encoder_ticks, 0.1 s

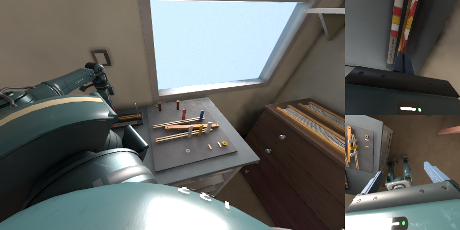R joints 150 30 -117 91 -41 98 -128, 390 -145 473, 0 0 -100, 0 -100 0, 110. L joints 107 115 -105 82 -98 90 -63, 187 693 139, -1 0 -100, 52 86 0, 3. Torso joints 454. Base. Head 47 42. Camera 86 61 548, 51 54 -67, 73 -68 0
3749,2392,717,3084,1582,3165,591,110,3267,3354,855,2984,937,3074,1333,3,454,0,0,2048,2583,2526

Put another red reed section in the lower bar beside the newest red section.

3749,2392,717,3084,1582,3165,591,110,3266,3355,850,2981,939,3068,1331,0,454,0,0,2048,2583,2526
